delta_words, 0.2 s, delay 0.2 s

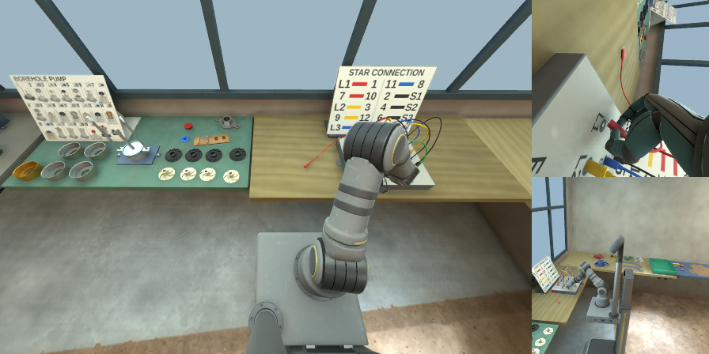R 396 603 466, 34 72 60, -87 0 50, 2, tips 16 26 90, 16 44 91, 6 38 53. Base. Head 0 57. Camera 664, 0 84 54, 100 0 0

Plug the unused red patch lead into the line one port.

R up 7 tipaway 0 close 2t501507497i503491494m500500500 B500500500 E499500
